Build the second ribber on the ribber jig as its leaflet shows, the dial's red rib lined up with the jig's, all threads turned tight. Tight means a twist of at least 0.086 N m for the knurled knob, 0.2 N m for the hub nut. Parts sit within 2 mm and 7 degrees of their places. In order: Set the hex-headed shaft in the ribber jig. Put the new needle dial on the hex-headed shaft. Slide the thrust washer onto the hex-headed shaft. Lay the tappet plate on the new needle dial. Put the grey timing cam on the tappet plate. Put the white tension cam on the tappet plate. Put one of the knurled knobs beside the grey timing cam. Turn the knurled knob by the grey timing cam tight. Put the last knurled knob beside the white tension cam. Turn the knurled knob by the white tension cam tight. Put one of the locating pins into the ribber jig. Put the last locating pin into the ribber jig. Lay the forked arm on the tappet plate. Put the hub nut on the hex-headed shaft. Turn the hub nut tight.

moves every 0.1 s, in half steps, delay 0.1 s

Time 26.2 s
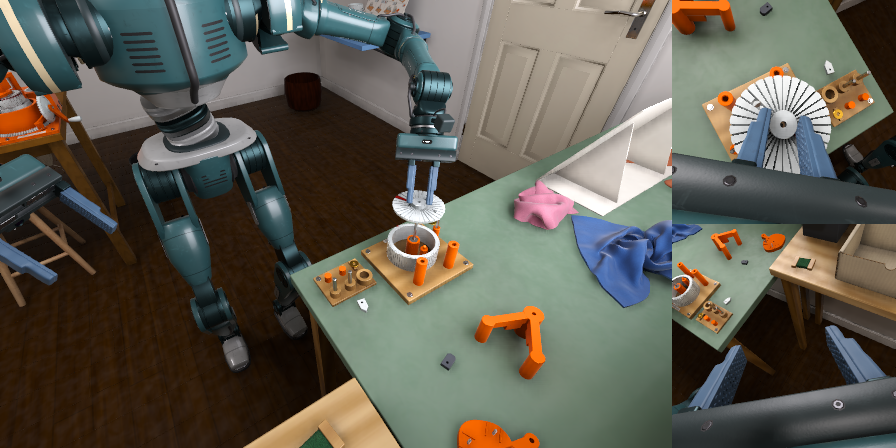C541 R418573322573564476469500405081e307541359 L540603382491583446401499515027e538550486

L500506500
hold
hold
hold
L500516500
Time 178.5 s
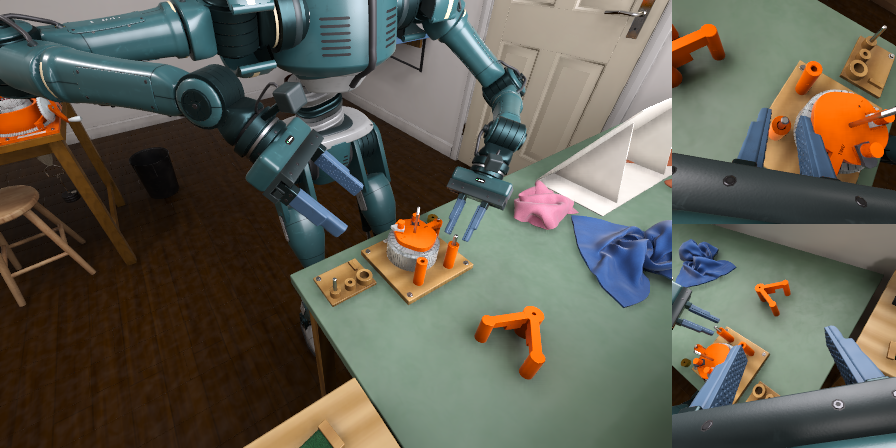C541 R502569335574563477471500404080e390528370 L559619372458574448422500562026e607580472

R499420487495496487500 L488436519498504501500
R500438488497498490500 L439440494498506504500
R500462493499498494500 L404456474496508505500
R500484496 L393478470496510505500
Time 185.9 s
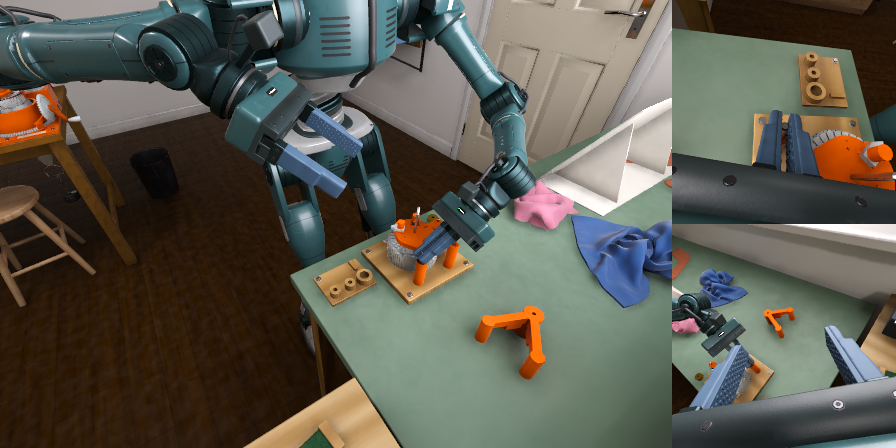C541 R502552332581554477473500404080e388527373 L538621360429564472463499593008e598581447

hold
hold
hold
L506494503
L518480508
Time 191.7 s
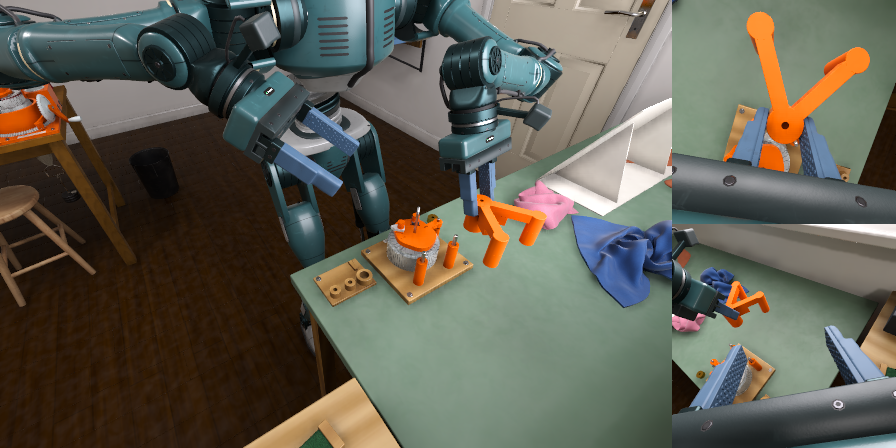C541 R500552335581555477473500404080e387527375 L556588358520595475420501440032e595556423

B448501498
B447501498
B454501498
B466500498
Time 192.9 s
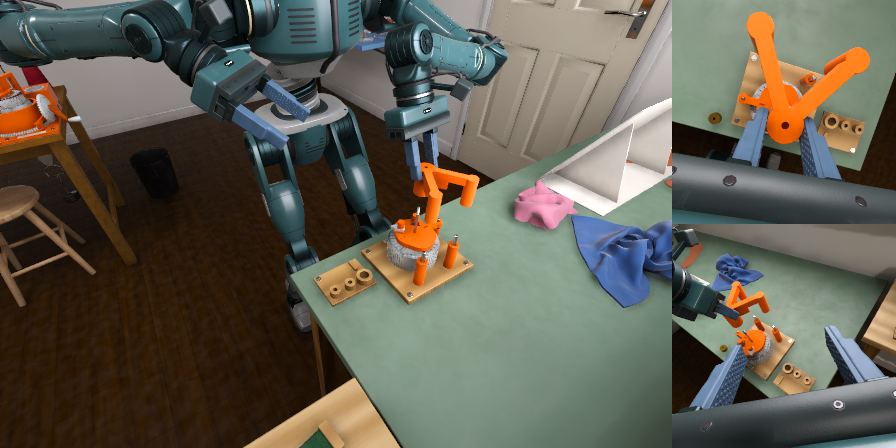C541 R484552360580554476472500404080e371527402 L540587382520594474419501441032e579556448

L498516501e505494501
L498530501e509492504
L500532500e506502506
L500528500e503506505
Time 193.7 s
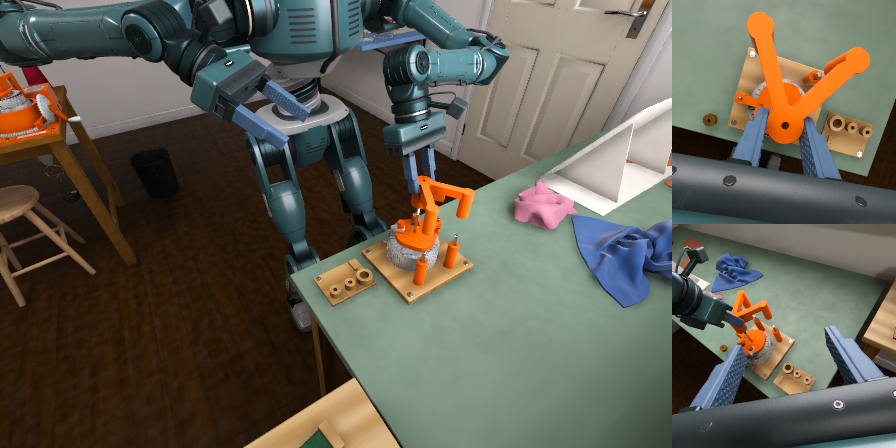C541 R483552360580555476472500404080e370527402 L540595382520594474419501441032e580556449

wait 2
L500502500500498500500
L498506501498498501500
L497510499
L500510500
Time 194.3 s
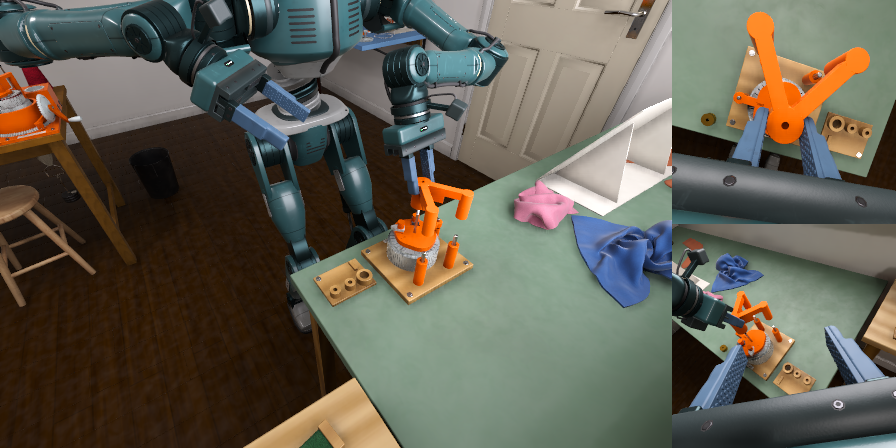C541 R483552360580554476472500404080e370527402 L540596382520594473420500440032e580557449

L500510500
L500510500
L500508500
hold
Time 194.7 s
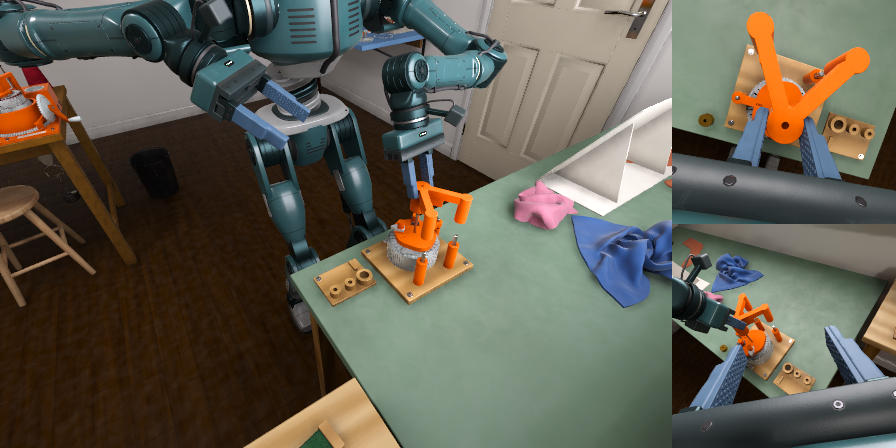C541 R483552360580554476472500404080e370527402 L540598382520594473420500440032e580558450

hold
hold
L502516499
L502532499
L500538500
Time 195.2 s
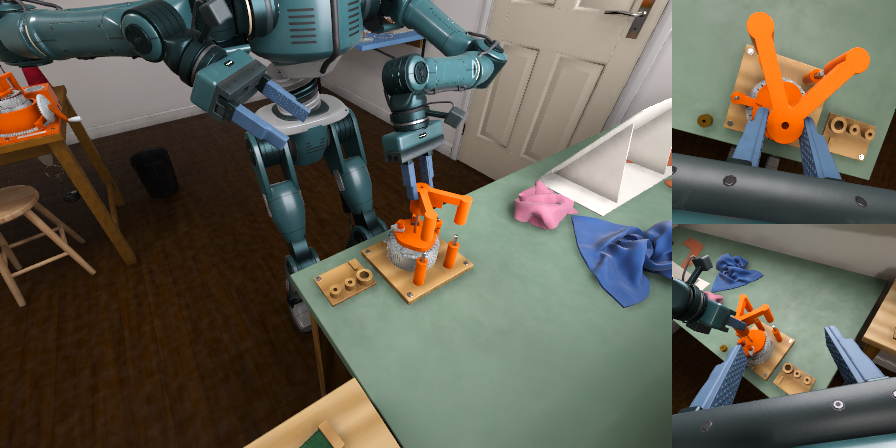C541 R483552360580554476472500404080e370527402 L540600382520594473420500440032e580558450

L498534501
L500520500
hold
hold
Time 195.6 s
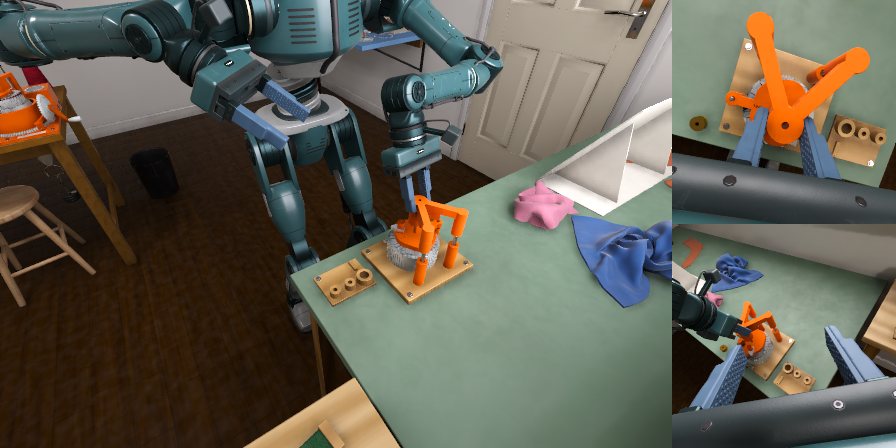C541 R483552360580554476472500404080e370527402 L540607382520594473420500440032e579561452

hold
L498502501
L500506500
L500510500
L500510500
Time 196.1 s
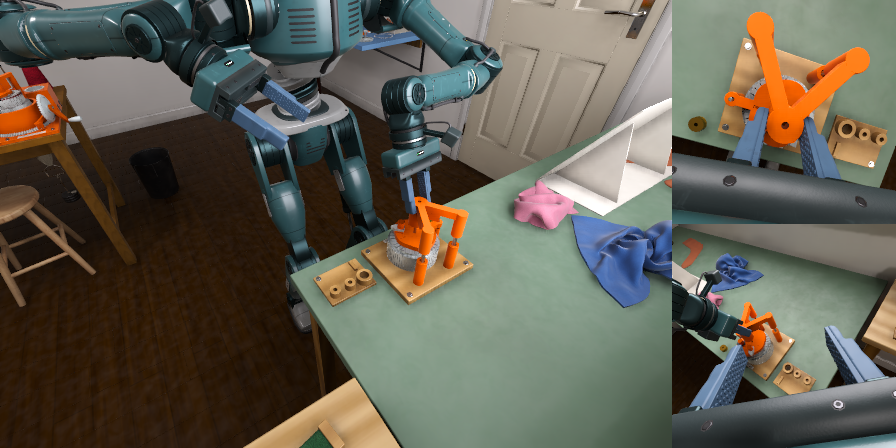C541 R483552360580554476472500404080e370527402 L540608382520594473420500440032e579562452

L500510500
L500508500
L500508500
L500510500
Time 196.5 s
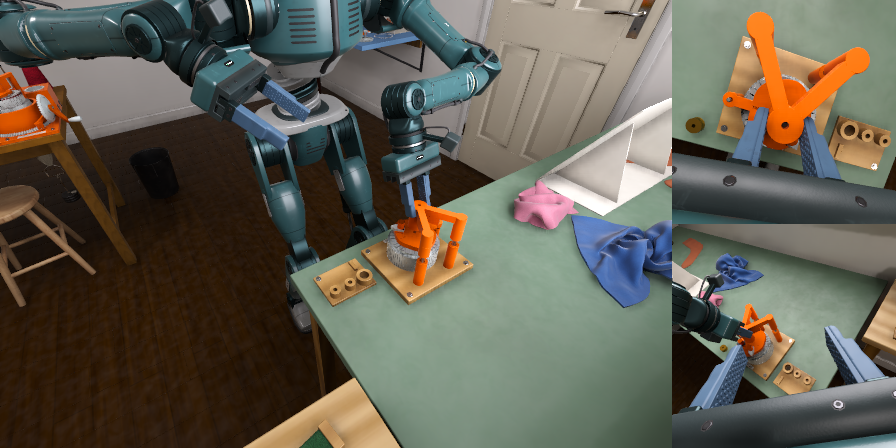C541 R483552360580554476472500404080e370527402 L540610382520594473420500440032e579562452

L500510500
L498510501
L498510501
L500510500
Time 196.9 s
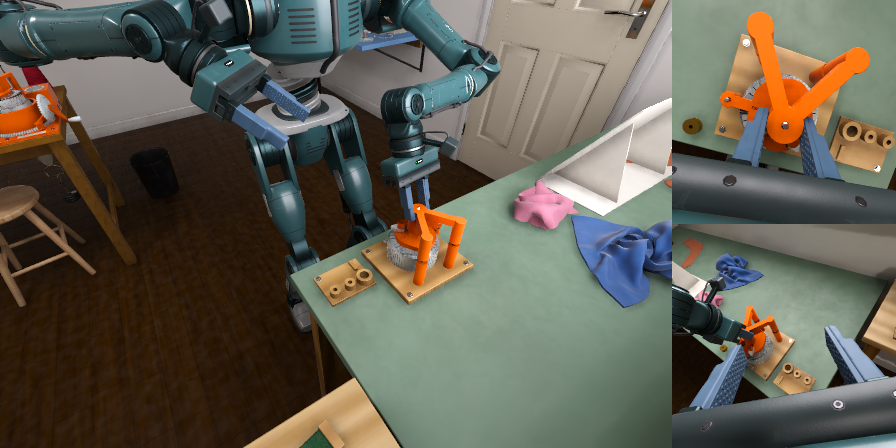C541 R483552360580554476472500404080e370527402 L540612382520594473420500440032e578563452

L500508500
L500508500
L500506500
L500504500
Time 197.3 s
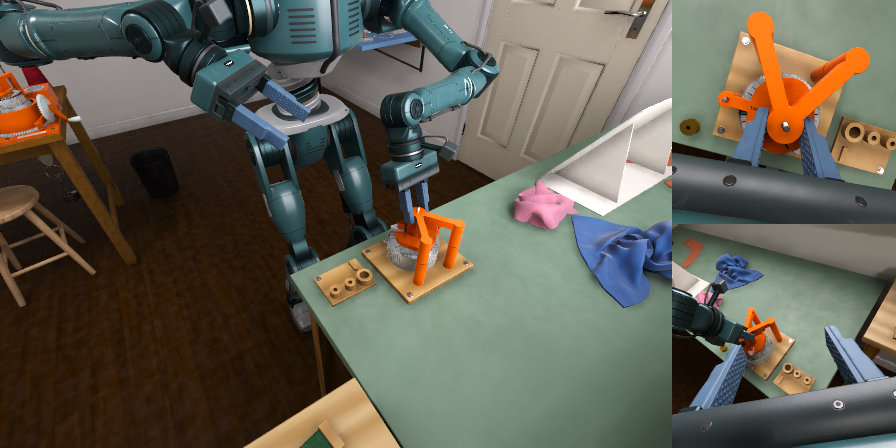C541 R483552360580554476472500404080e370527402 L540614382520594473420500440032e578564453

hold
L500502500499500503500
hold
hold
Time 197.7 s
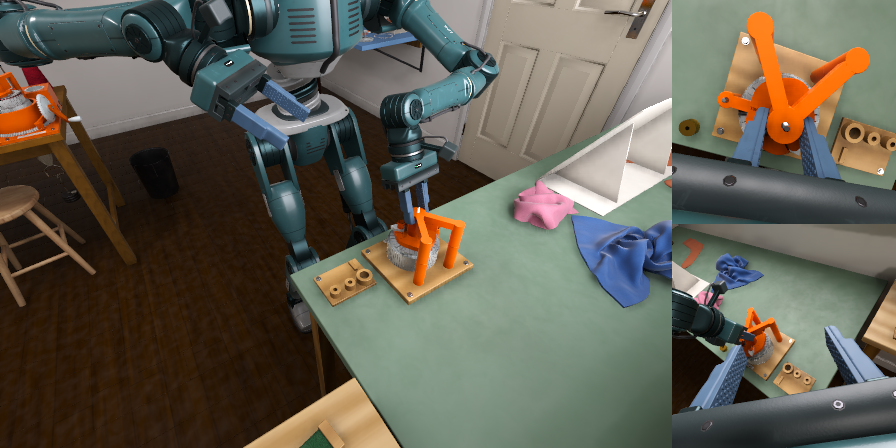C541 R483552360580554476472500404080e370527402 L540614382520594473420500440032e578564453

L500502500501500502518
L500500500
hold
hold
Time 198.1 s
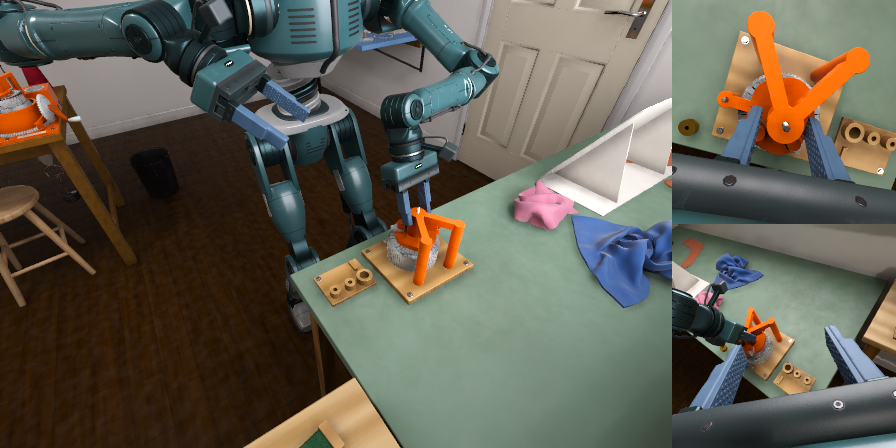C541 R483552360580555476472500404080e370527402 L540614382520594473420499440048e578564453

hold
hold
L500490500
L500470500
L505452509503500501500
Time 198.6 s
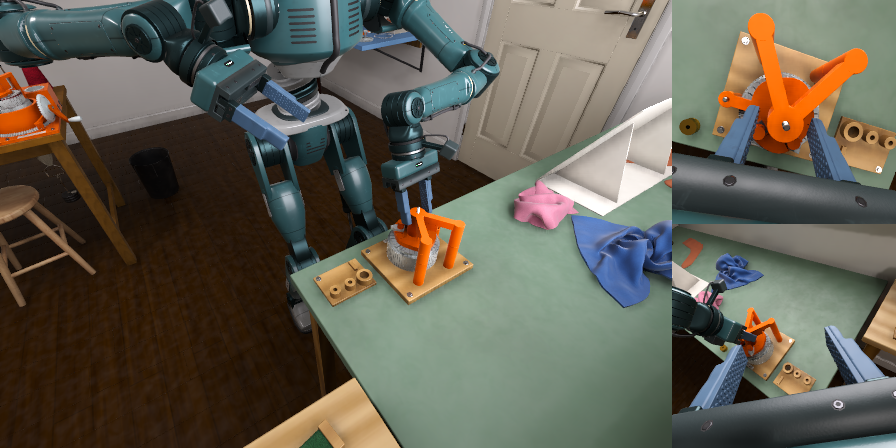C541 R483552360580554476472500404080e370527402 L540613382519594473420499440050e579564453

L514440524506498503500
L529458546511496507500
L542494566516494512500
L545536571520494514500
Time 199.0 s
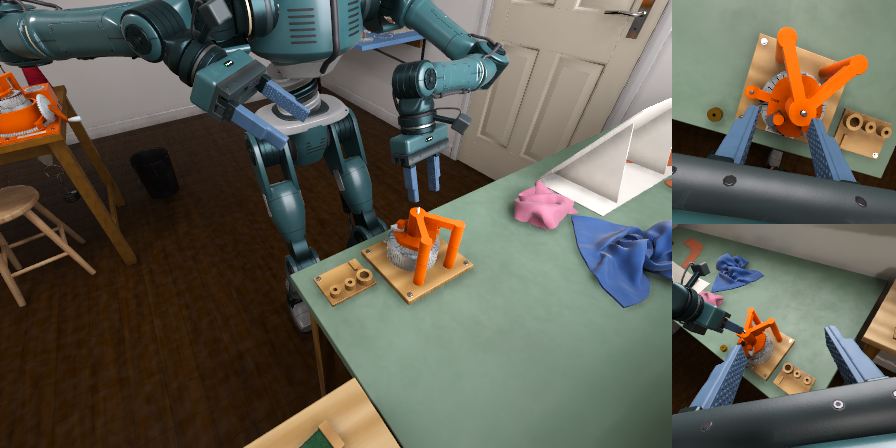C541 R483552360581554476472500404080e370527402 L544603389516596479421499438050e583560455

L539568563517496513500
L533586557516496512500
L530590552513496511500
L531586549512496509500
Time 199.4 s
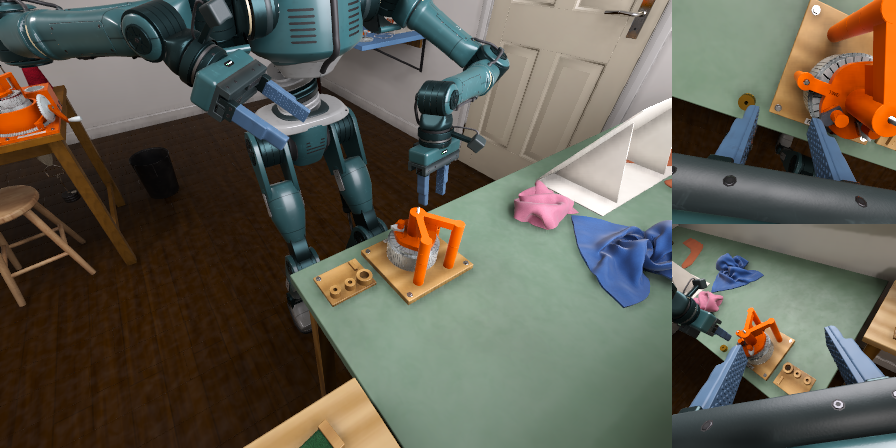C541 R483552360581554476472500404080e370527402 L552618403507599491424500435050e590565468

L530580548512496509500
L522564538509498508500
L516548528506498506500
L509528516504498502500
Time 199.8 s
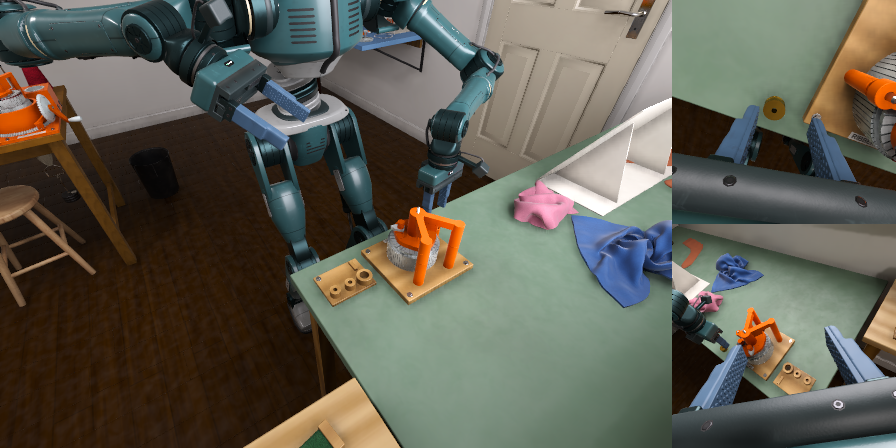C541 R483552360580554476472500404080e370527402 L558633412501600499425500434050e592570478

L504510507
hold
L500500500
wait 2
L499500498
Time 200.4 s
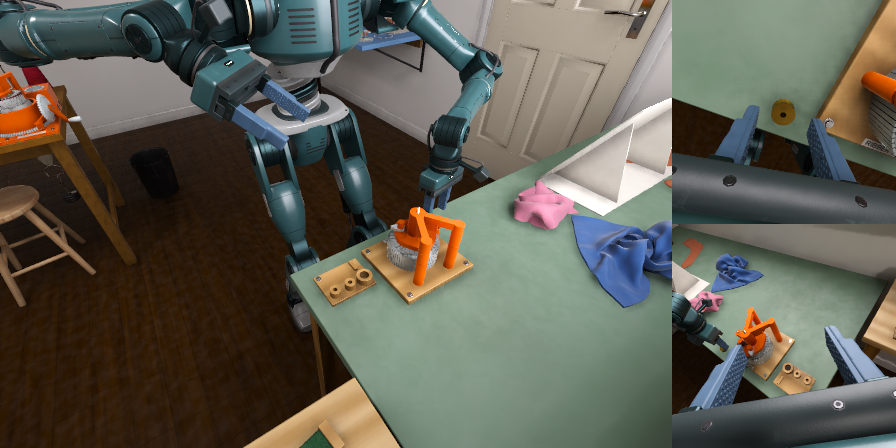C541 R483552360580554476472500404080e370527402 L559636413500600500426500433050e592571480

hold
L499500498
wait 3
L501514502500500500494
L501528502
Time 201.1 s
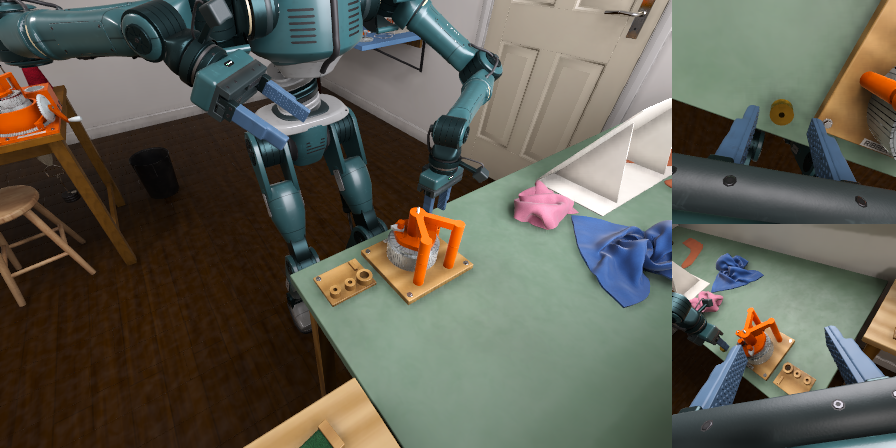C541 R483552360580554476472500404080e370527402 L559636413500600500426500433048e592571479

L499530503
L501524502
L501514502
hold
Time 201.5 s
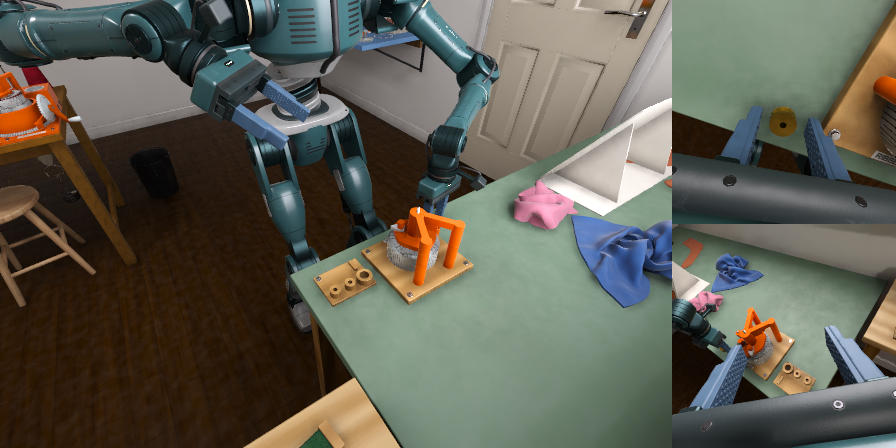C541 R483552360580554476472500404080e370527402 L559642414500600500426500433044e591573480

hold
L500500500500500500460
L500500500500500500460
L500500500500500500460
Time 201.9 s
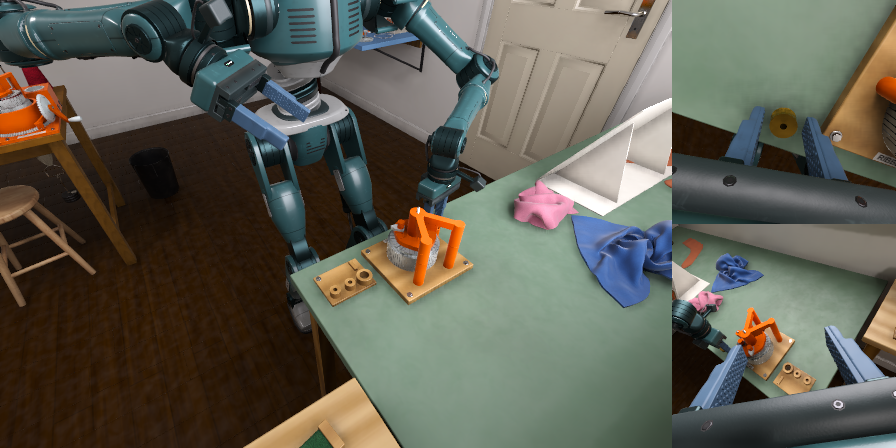C541 R483552360580554476472500404080e370527402 L559642414500600500426500433040e591573480

hold
hold
hold
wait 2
L496478493500496500500
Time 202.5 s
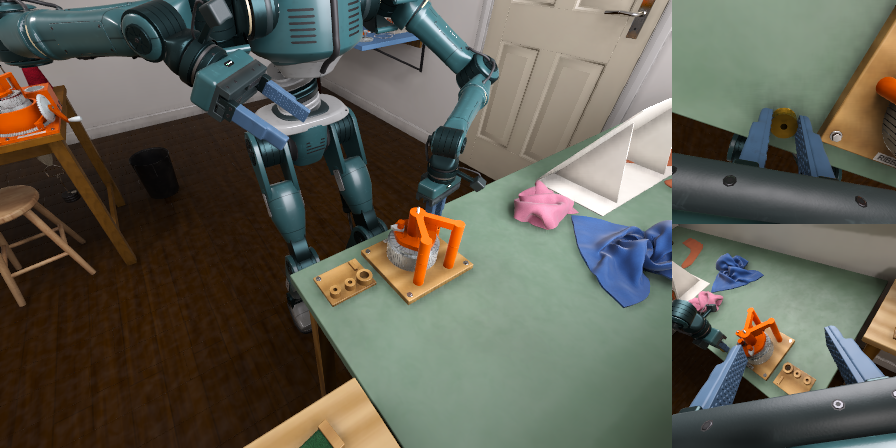C541 R483552360580554476472500404080e370527402 L559642414500600500426500433024e591573480

L491454484500490500500
L482432469500476500500
L471416454501462502500
L466406446500456500500
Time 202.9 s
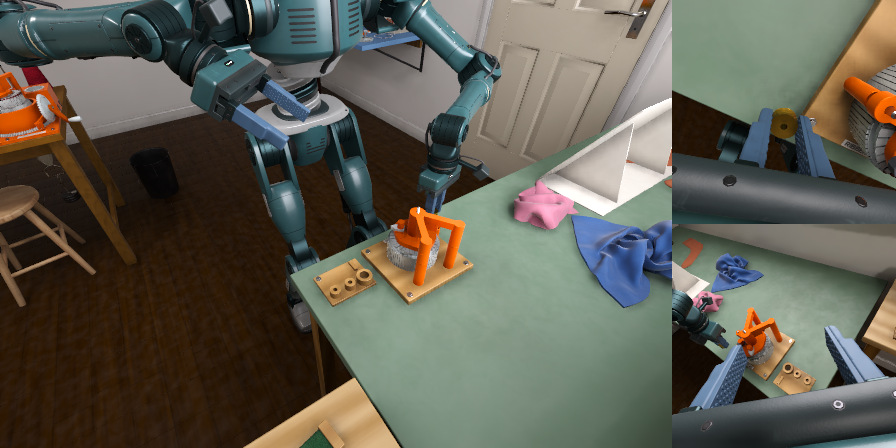C541 R483552360580554476472500404080e370527402 L556631409500600500435500424024e591572476

L467406443500454500500
L466404441500454500500
L464410442500454500500
L461430437500450500500e466456429
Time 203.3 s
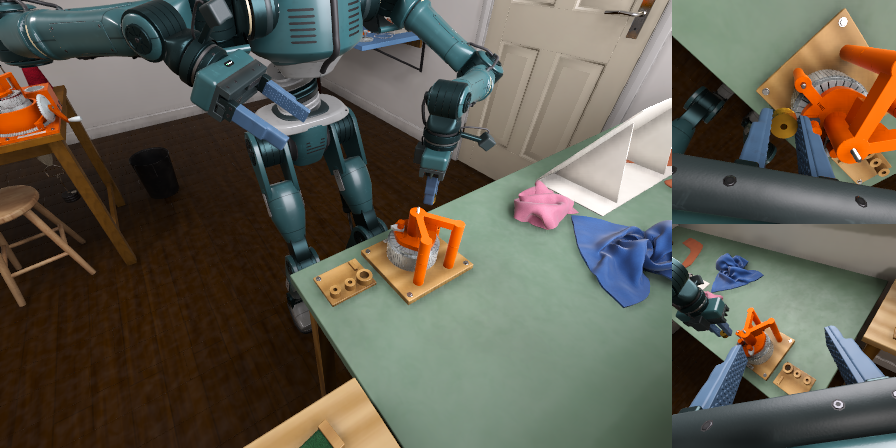C541 R483552360580555476472500404080e370527402 L548610396500600500465500406024e585567463

L459454433500448500500e461458432
L468484445500456500500
L475508461498468501500
L488510479498482501500
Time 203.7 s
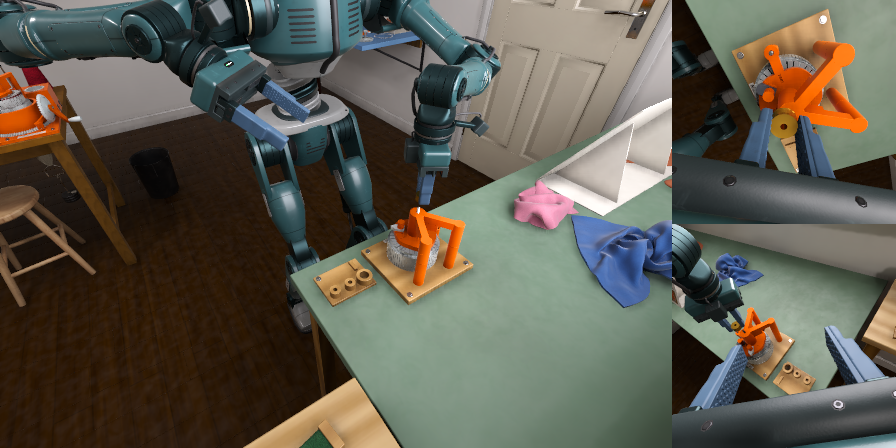C541 R483552360580555476472500404080e370527402 L541603384499600501499501400024e577560449

L496504493
hold
hold
hold
L501504502
